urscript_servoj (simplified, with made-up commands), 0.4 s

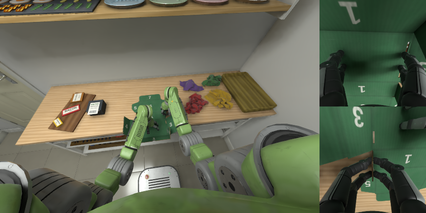R joints -8 4 34 64 142 121 57, 544 -120 914, 7 7 -99, -1 100 7, 0, tips 19 -6 147, 18 7 147, -18 6 146, -18 -7 146. L joints -25 -6 31 76 136 125 71, 438 33 876, 0 0 -100, 0 100 0, 126, tips 18 73 147, 18 -73 147, -18 -74 147, -18 72 147. Torso joints 824. Base. Camera 102 -10 1659, 56 -7 -83, -13 -99 0
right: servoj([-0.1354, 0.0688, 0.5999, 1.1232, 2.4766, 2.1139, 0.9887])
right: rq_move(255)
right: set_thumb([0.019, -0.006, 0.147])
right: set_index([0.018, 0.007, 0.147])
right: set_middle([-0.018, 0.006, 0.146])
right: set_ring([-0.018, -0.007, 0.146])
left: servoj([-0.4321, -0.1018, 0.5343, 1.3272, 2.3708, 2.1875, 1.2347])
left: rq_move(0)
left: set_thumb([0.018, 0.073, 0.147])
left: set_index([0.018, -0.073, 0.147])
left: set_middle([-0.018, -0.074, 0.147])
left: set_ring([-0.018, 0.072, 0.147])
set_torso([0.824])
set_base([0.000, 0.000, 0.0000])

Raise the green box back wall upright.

right: servoj([-0.1260, 0.1958, 0.5371, 1.0223, 2.5072, 2.0616, 1.0069])
right: set_thumb([0.018, 0.026, 0.124])
right: set_index([0.018, -0.039, 0.109])
right: set_middle([-0.018, -0.035, 0.113])
right: set_ring([-0.018, 0.036, 0.112])
left: servoj([-0.4013, -0.0155, 0.5201, 1.2530, 2.3751, 2.1873, 1.1988])
left: set_thumb([0.019, 0.074, 0.147])
left: set_middle([-0.018, -0.073, 0.147])
set_base([0.000, 0.000, 0.0002])
